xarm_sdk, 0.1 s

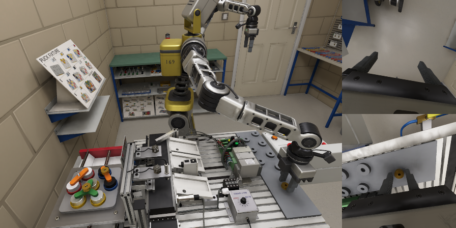R 374 -608 912, -1 0 -100, 18 -98 0, 34. L 397 245 1162, 0 0 -100, 0 100 0, 110. Base. Camera 44 -1085 1485, -10 84 -53, 99 10 -4
right.set_servo_cartesian([374.0, -607.6, 911.7, -179.9, 0.3, 10.3])
right.set_gripper_position(263)
left.set_servo_cartesian([397.0, 244.6, 1162.3, 180.0, 0.0, -180.0])
left.set_gripper_position(850)
base.move(0.0, 0.0, 0.0)

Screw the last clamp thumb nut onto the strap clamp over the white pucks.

right.set_servo_cartesian([374.0, -607.6, 906.7, -180.0, 0.3, 10.3])
left.set_servo_cartesian([396.9, 244.7, 1162.4, 180.0, 0.0, -180.0])
